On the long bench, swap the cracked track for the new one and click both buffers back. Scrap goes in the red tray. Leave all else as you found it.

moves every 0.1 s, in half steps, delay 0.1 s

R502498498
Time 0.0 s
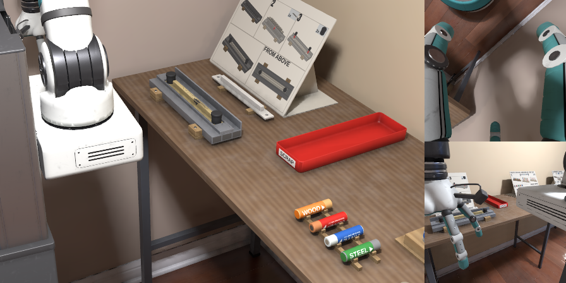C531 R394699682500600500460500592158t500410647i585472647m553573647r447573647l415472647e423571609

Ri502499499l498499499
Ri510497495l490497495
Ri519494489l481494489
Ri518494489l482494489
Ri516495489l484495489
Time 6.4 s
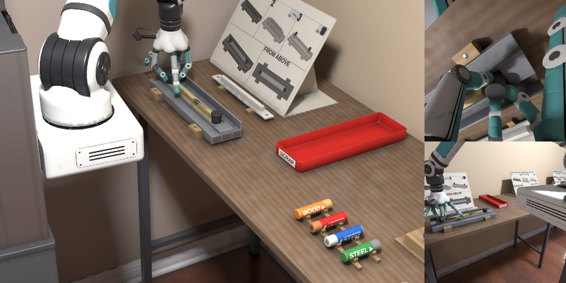C531 R480724717500600500587500549021t500482645i601467639m512516646r489515645l399467639e459599639

Ri500501500l500501500
hold
hold
Ri498500501m489487491l502500501
R500492498i496501502l504501502
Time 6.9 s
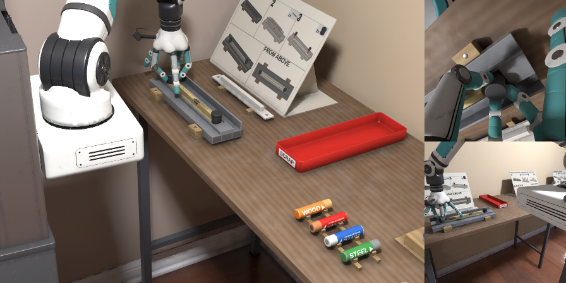C531 R480724717500600500587500549021t500482645i598468641m512516646r489515645l402468641e459599639

hold
Rt500518489i496501502m489486490r510488491l504501502
Rt500520487i496501502m488484488r511486489l504501502
Rt500523485i496501502m486482487r513484488l504501502
Rt500524484i496501502m485481486r513483487l504501502
R500486498l503501501
R500476498i497501501l503501501
R500466498t500521487m487483488r512486489
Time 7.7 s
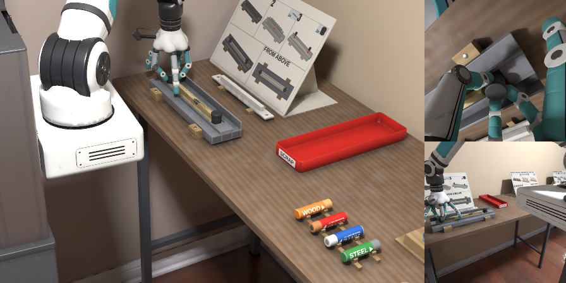C531 R480723718500600500587500549020t500482645i591470644m511516646r489514645l409470644e459598639

R499462496t500522486m487482487r513485488
R504458489t500517490i499500501m490486490r511489491l501500501
R506460480t500515491m490487491r510490492
R505474485
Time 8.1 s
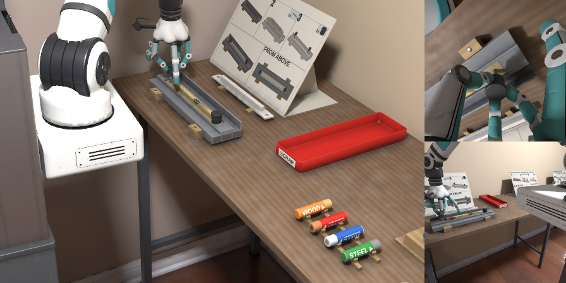C531 R480716717500600500587500548021t500482645i589471645m511516646r489514645l411471645e458594636

hold
R500498498
hold
hold
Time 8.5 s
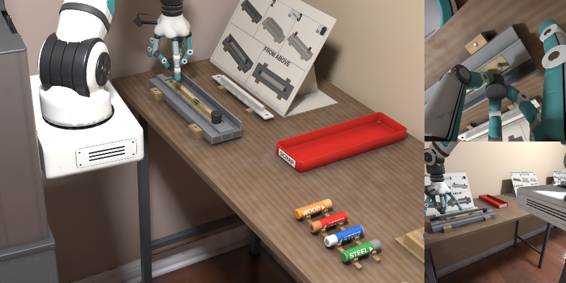C531 R481713715500600500587500548021t500482645i588471646m511516646r489515645l411471646e458592634

hold
hold
R499500496
hold
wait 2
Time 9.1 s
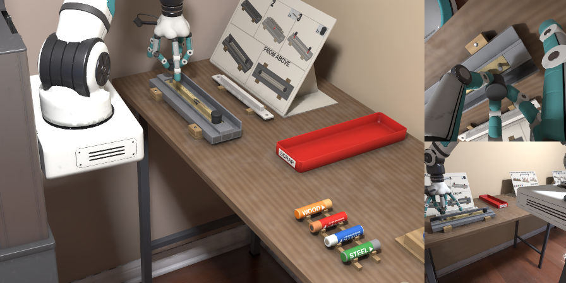C531 R481713715500600500587500548021t500482645i588471646m511516646r489515645l411471646e458592634

R511496475
R524496452
R537496428
R544496412
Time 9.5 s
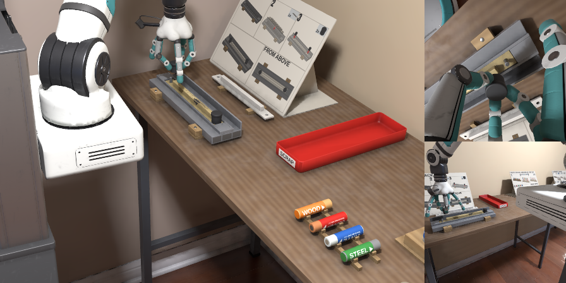C531 R484713710500600500587500548021t500482645i588471646m511516646r489515645l412471646e459589631

R546496405
R548498405
R549498407
R549496407i501500499r511490492
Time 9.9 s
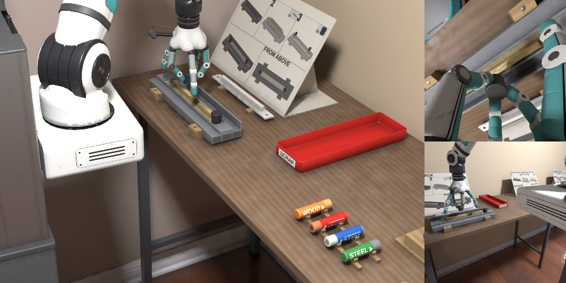C531 R494713691500600501587500548021t500482645i588471646m511516646r489515645l412471646e464581621

R548496405m490486490l500500499
R548496405
R548498405t500518489m488484488r512488490
R548498405t500517490m488485489r511489491l499500500
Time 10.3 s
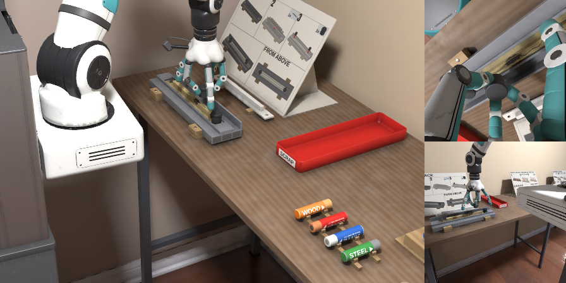C531 R505712671500600501587500549021t500482645i589471645m512516646r490515645l412471645e467575611

R548496405t500516491i499500500m489486490r510490492
R548496405t500518489m487485489r511488491
R548498405t500520487m486483487r513486489
R549498407t500523485i501500500m485481485r514484488
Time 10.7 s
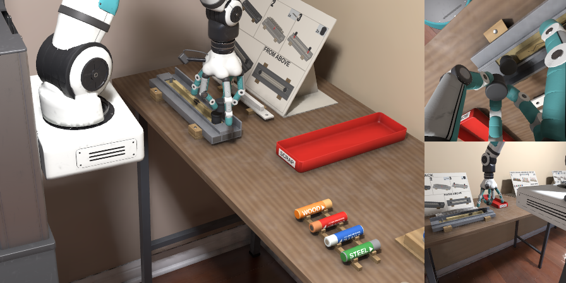C531 R516712650500600501587500549021t500482645i588471645m512516646r490515645l411471645e471572601

R548498405
R548498405
R547504407
R546516412
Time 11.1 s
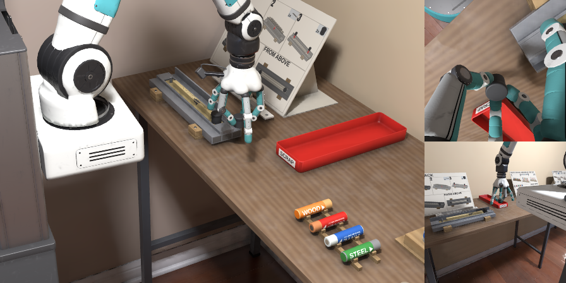C531 R527712630500600501587500548020t500483645i589471645m512516646r490515645l411471645e475570592

R538546426
R526570445
R514576470
R504566489
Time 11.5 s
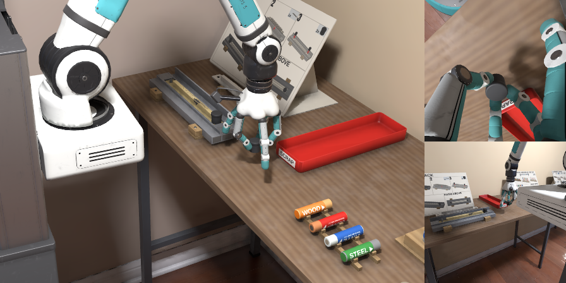C531 R535721614499600501587500549020t500483645i589471645m512516646r490515645l411471645e484574589

R500546498
R498528498
R498512498t501520487i499500500m486482486r513486488
Rt501515491m488486490r510490492l501500500
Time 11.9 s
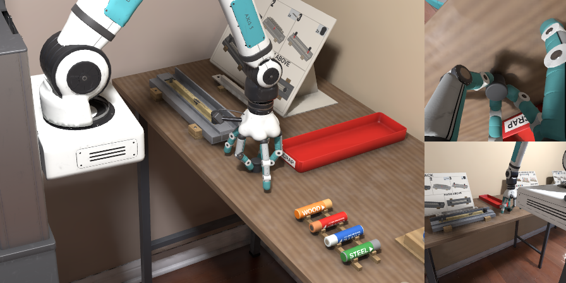C531 R536733613500600500587500549020t500483645i589471645m512516646r490515645l411471645e492580592

Rt501516491r511489492
Rt501515491m488487490r510490492
Rt501515491l499500500
Rt501515491
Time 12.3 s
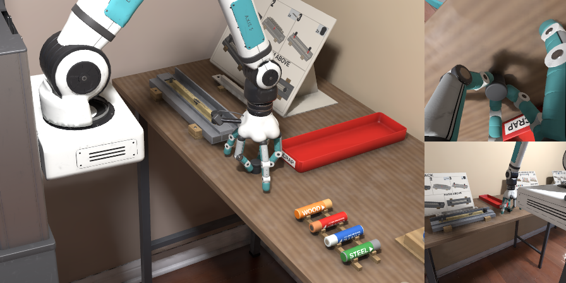C531 R536733613500600500587500548021t500482645i588471645m512516646r490515645l412471645e492581592

R500500498
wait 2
Rt501513493m491489493r509492494
Rt500504498m497496498r503497498
Rt500499500m500501500r499500500
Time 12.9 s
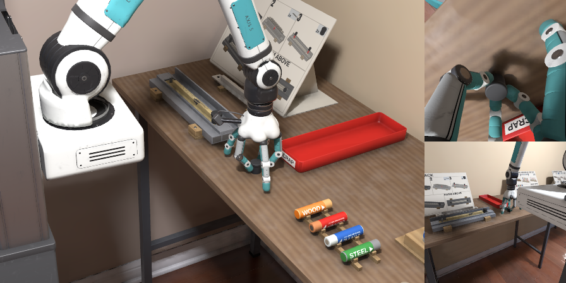C531 R536733613500600500587500548021t500482645i588471645m512516646r490515645l411471645e492581592

hold
Rm500501500r500501500
Rt500500499m500501500
Rt500497500i502499499m502502500r499503500l498499499
Rt500491500i509497495m505506500r495507500l491497495
Rt500489501i513496493m505507500r494508501l487496492
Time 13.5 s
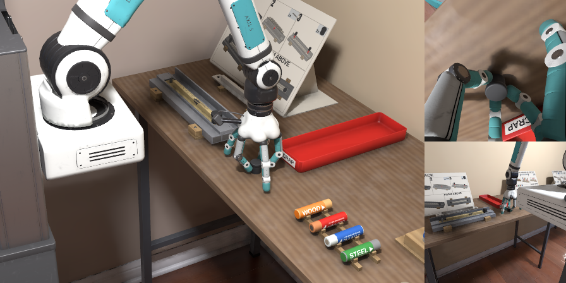C531 R536733613500600500587500548026t500479645i589471645m513518646r488517645l411471645e492581592

Rt500493501i517495489l483494489
Rt500497501i514496490l486495490
Ri511497492l490497492
Ri507498495
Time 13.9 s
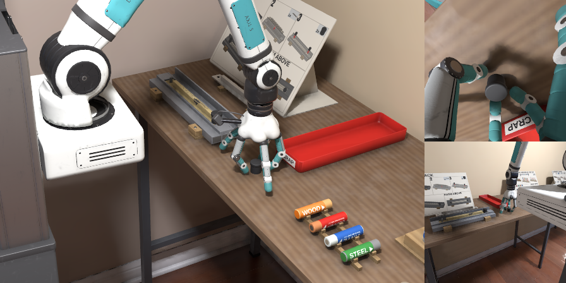C531 R536733613500600500587500548044t500470646i605466635m518525646r483524646l393465634e492581592

Rl496499496
Ri501499499
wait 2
R498476498
R498450500
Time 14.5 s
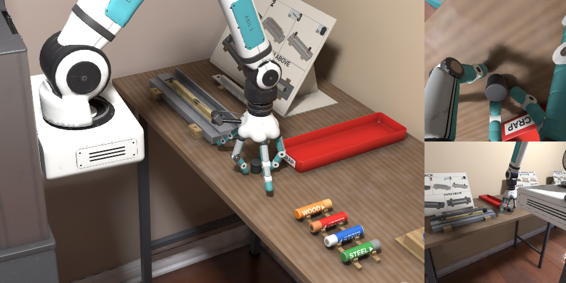C531 R536733613500600500587500548045t500469647i613463629m518525646r482525646l391465632e492581592

R494428508
R488420519
R475432545
R463456570
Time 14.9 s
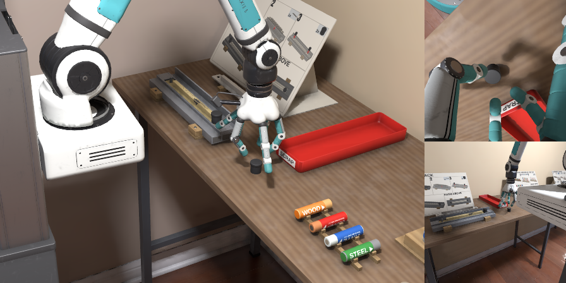C531 R535719616500600500587499548045t500469647i613463629m518525646r482525646l391465632e483573589

R455478584
R452492589
R452498589
R452498589
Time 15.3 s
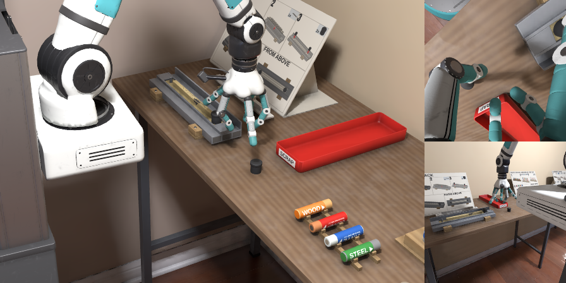C531 R526714633500600500588500548045t500469647i613463629m518525646r482525646l391465632e475571595

R452498587
R455498582
R464498566
R475498545
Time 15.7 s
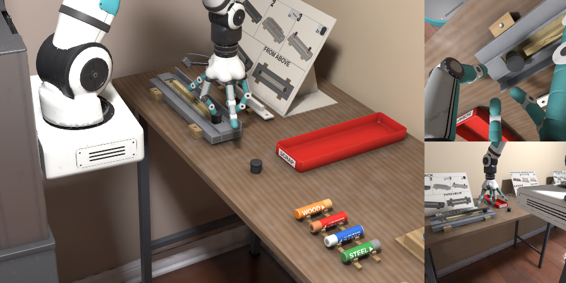C531 R516713653500600499588500548045t500469647i613463629m518525646r482525646l391465632e472573603

R486498522
R495498503
hold
hold
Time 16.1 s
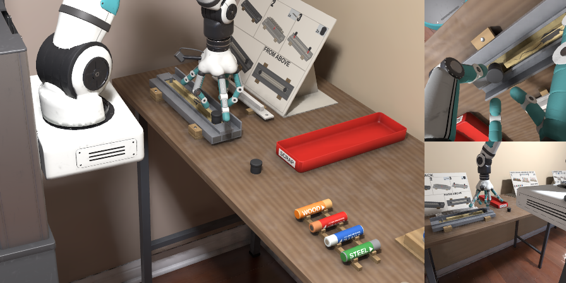C531 R512713659500600500587500548045t500469647i613463629m518525646r482525646l391465632e470574606

R500514498
R500530498
R500534498
R500530498
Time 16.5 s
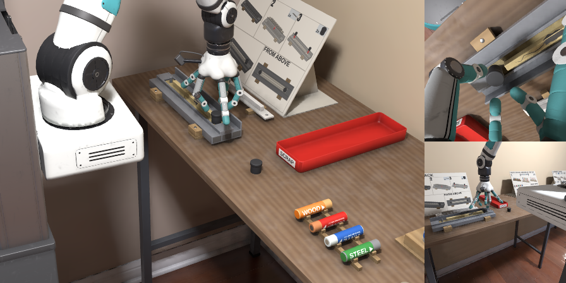C531 R512717659500600500587500548045t500469647i613463629m518525646r482525646l391465632e472576608

R499526496
R499522496
R499514496
hold
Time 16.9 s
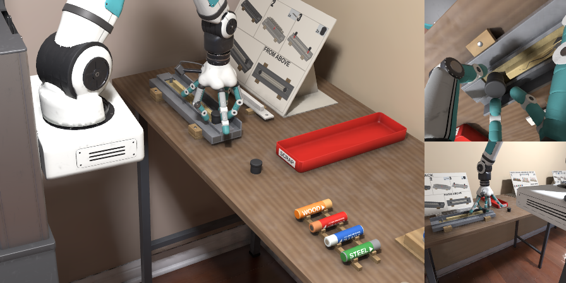C531 R512723659500600500587500548045t500469647i613463629m518525646r482525646l391465632e474579611

hold
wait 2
Rt500502500m500499500r500499500
Rt500505500m498497500r502497500
Rt500508500m496494500r504494500
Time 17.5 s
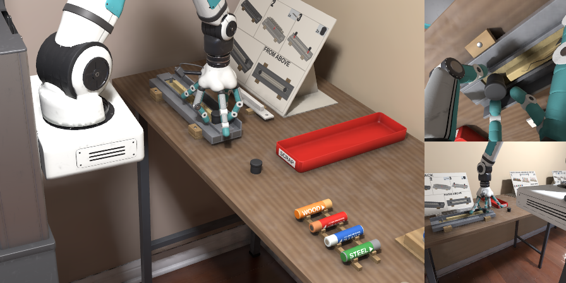C531 R512724659500600500587500548044t500470647i613463629m518525646r482524646l391465632e475579611

Rt500510500m494492500r506492500
Rm493491500r507491500
Rt500505500m497496500r503496500
Rt500500499m497496500r503496500
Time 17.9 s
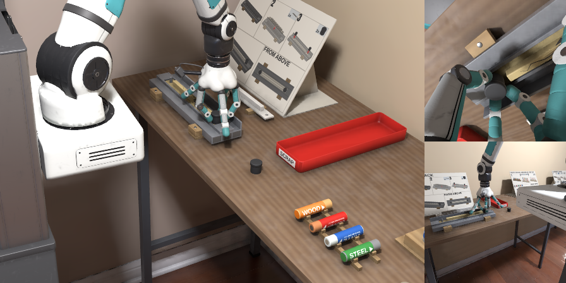C531 R512724659500600500587500548025t500480647i613463629m512517647r488516647l391465632e475579611

Rt500507496m497496497r503496497l497499497
Rt500517490i497501502m492488492r508488492l500500499
Rt500526484i494502505m487482486r513482486l503501502
Rt500527482i494502505m486481485r514481485l505501504
Ri494502505l504501503
Ri494502505l503501502
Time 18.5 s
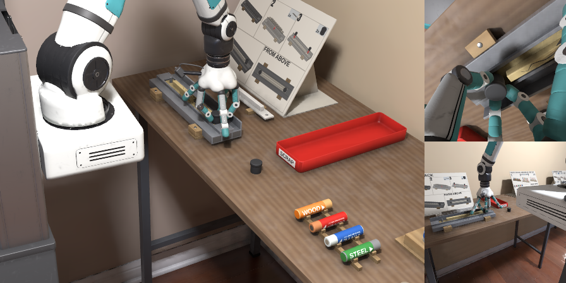C531 R512724659500600500587500548020t500482646i608465634m511515646r489515646l396466637e475579612

Rt500525483i494502504m485481485
Ri494502504
Ri494502504l498499499
Ri494502504r514481485
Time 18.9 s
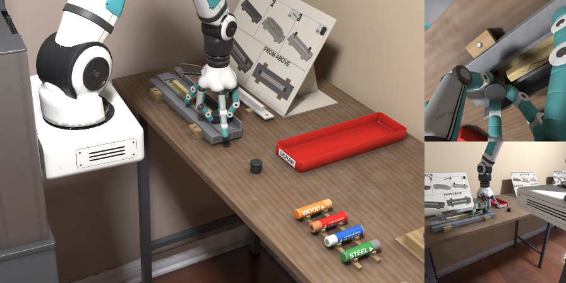C531 R512724659500600500587500549020t500482646i600467639m511515646r489515646l403468642e475579612

R500494500i493502504
hold
hold
R500486500i497501501
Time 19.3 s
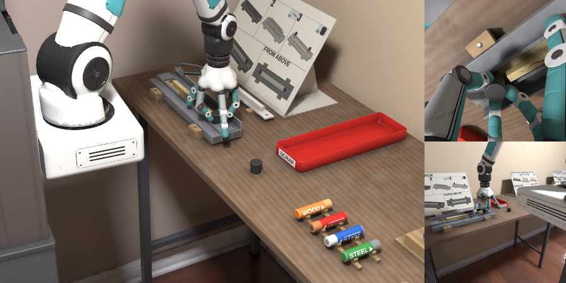C531 R512724659500600500587500549020t500482646i593469643m511515646r489515646l400467640e475579612

R500478500
R500464498i498501501r515482485l501501500
R501458496
R501456487l502501501
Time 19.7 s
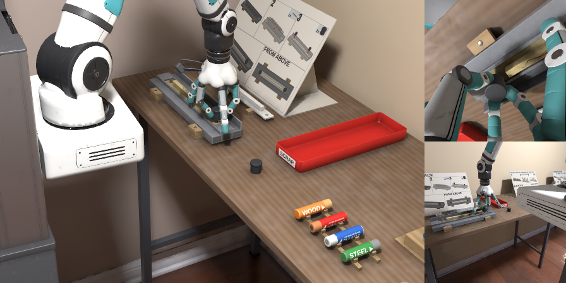C531 R512720659500600500587500548020t500482646i590470645m510516646r488514646l401468640e473577610

R502460481t500520488i498501501m489484489r513486489l506502503
R500474484t500517490m490486491r512488491l507502504
Ri499500500
Rm490486490l504501502
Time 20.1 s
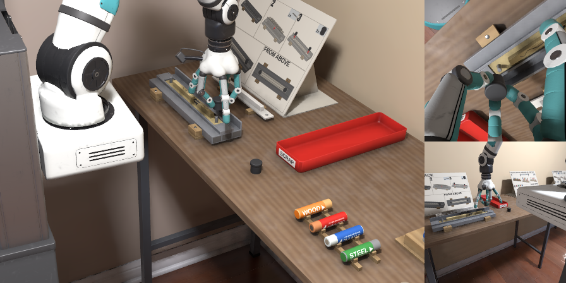C531 R513712657500600500587500548020t500482646i589471645m511515646r489514646l406470643e470573605

hold
R500498498
hold
hold
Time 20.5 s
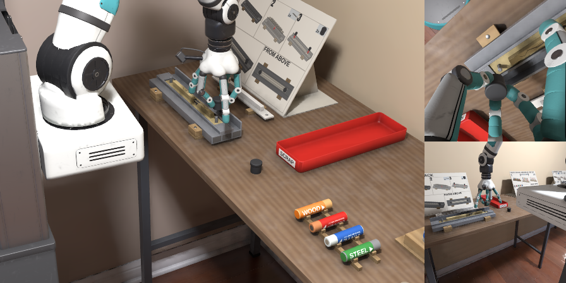C531 R513713657500600500587500548021t500482646i588471645m512515646r489515646l410471645e470573605

R499500496
hold
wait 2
R504496474500498500500
R511496450500496500500
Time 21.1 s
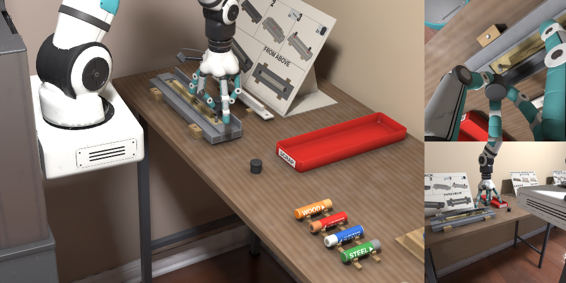C531 R513713657500600500587500548021t500482646i588471645m512515646r489515646l410471645e470573605

R518496424500492500500
R522496409500490500500
R523506402500490500500
R522520407500490500500t500520488i501500500m487484488r513486489l501500500
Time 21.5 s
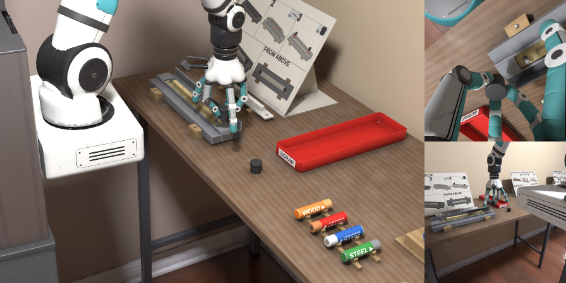C531 R517712642500600500585500553021t500482646i588471645m512515646r489515646l410471645e471570597

R518548426t500522486m486482486r514484487
R511570448t500525484m484480484r515482485
R504574472498498498500
R502562489t500524484
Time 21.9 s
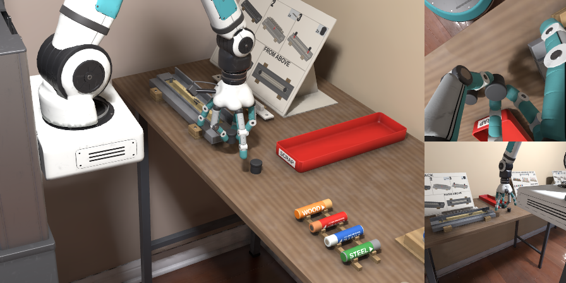C531 R521722626499600500582500557020t500483646i589471645m511515646r489515646l411471645e478573595

R499542496m485480484
R497524497
R498510498
hold
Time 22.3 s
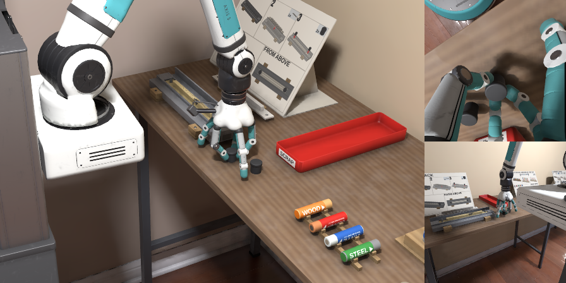C531 R521733625500600499582501558020t500483645i589471645m511516646r489515646l411471645e485578599

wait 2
Rt500513493m492489493r509491493
Rt500501500m500499500r500499500
Rt500499500m500501500r500501500
hold
Rt500500499m500500499r500500499
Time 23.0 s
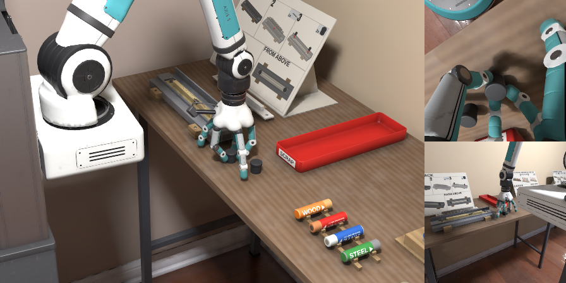C531 R521733625500600500582500558024t500480646i589471645m512517646r488516646l411471645e485578600

Rt500499499m500500499r500501499
Rt500495500i502500499m503504500r497504500l498500499
Rt500490500i512496493m506508500r494508500l488496494
Rt500490501i515495491m506508501r494508501l484495491
Ri515495490m504505501l485495490
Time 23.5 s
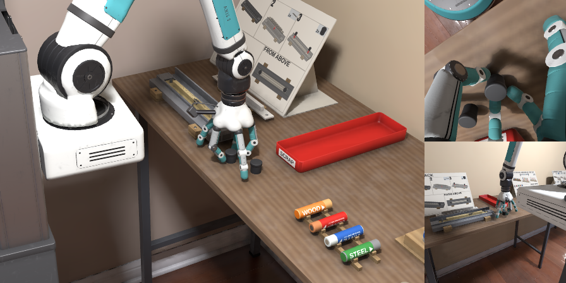C531 R521733625500600500582500558037t500473646i596469642m516522646r484521646l404469642e485579600

Ri512496491m501502501l490497492
Ri509497493l492497493
Ri506498495l494498495
hold
